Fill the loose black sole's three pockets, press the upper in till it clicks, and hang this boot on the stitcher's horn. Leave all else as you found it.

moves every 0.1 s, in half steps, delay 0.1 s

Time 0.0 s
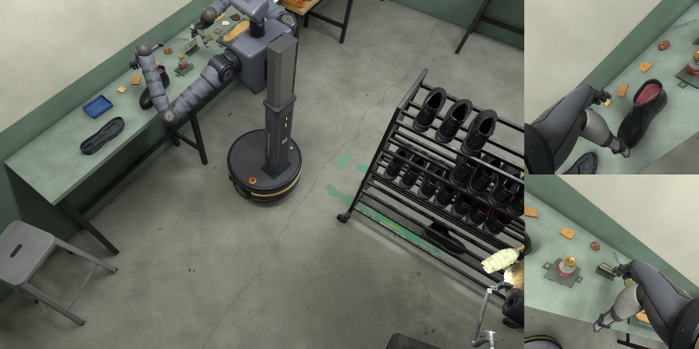C558 R415813666500600500429500571096t515488623i521606624m504606625r487607622l472604602e479764714 L352808597500600500571500429096t515512623i521394624m504394625r487393622l472396602e392813526

hold
Rm500498500
Ri498500500m500481499r500489501l500498501
Ri496500500m500456485r500458494l502476507
Ri495500500m502444462r502436467l506446496
Rm502457456r503448447l507438468
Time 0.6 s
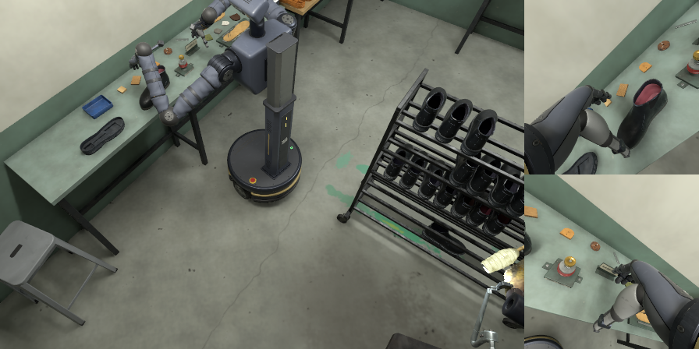C558 R415813666500600500429500571087t515488623i518605624m504574618r487579621l473591608e479764714 L352808597500600500571500429096t515512623i521394624m504394625r487393622l472396602e392813526

Ri498500500m502481467r502476454l504461454
Rr501496475l502487462
Rm500499494r500500493l500501484
Rm500500496l501500495
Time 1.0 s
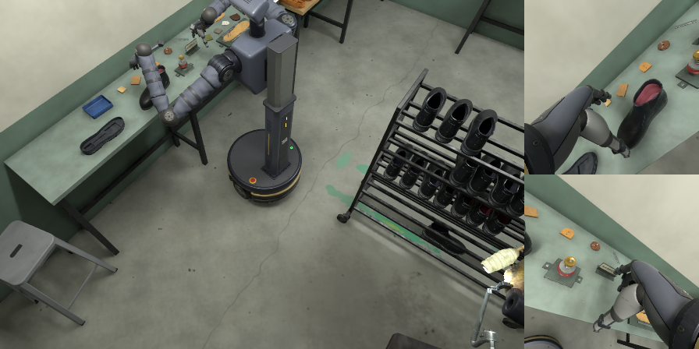C558 R415813666500600500429500571072t515488623i516605624m506544578r490540569l478539563e479764714 L352808597500600500571500429096t515512623i521394624m504394625r487393622l472396602e392813526

R500494500r500500498 L500494500
R500482500l500500498e500482500 L500482500e500482500
R500466500e500466500 L500466500e500466500
R502452500l500500499e500456500 L502452500e498454500
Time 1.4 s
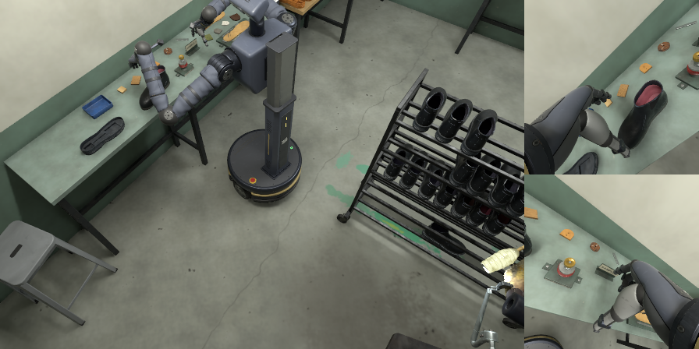C558 R414810666500600500429500571072t515488623i516605624m506544575r490540566l478539560e479762714 L352805597500600500571500429096t515512623i521394624m504394625r487393622l472396602e392811526

R502448500e502454500 L502448500e496450499
R500454500e500458500 L500454500e498456500
R500462500e500462500 L500462500e500462500
R500466500e500464500 L500464500e502464500
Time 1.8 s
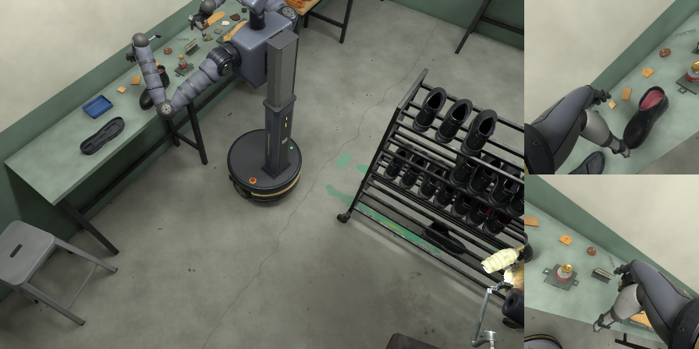C558 R415800666500600500429500571072t515488623i516605624m506544575r490540566l478539560e479753714 L352795597500600500571500429096t515512623i521394624m504394625r487393622l472396602e392801526

R500464500e500462500 L500462500e502464500
R502470500e500464502 L502468500e504470501
R502484500e500478502 L502484500e504484501
hold
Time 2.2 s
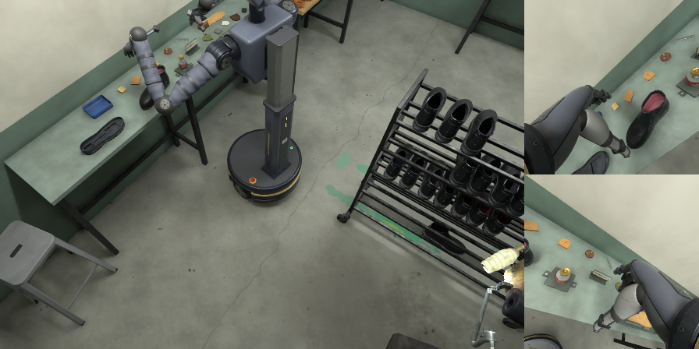C558 R415793666500600500429500571072t515488623i516605624m506544575r490540566l478539560e479745714 L352788597500600500571500429096t515512623i521394624m504394625r487393622l472396602e392793526

hold
hold
hold
hold
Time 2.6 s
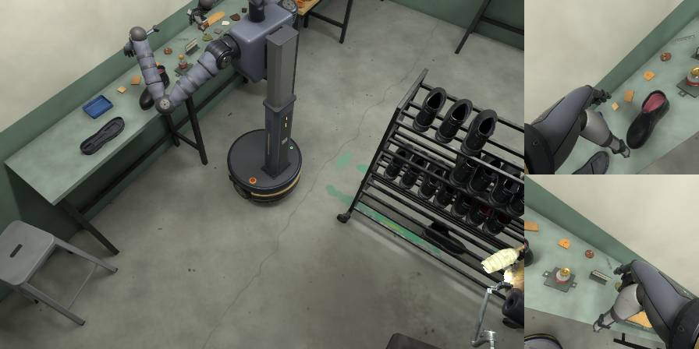C558 R415793666500600500429500571072t515488623i516605624m506544575r490540566l478539560e479744714 L352788598500600500571500429096t515512623i521394624m504394625r487393622l472396602e392793526

B500500505
B500500515
B500500529
R499500496 L499500496 B500500542
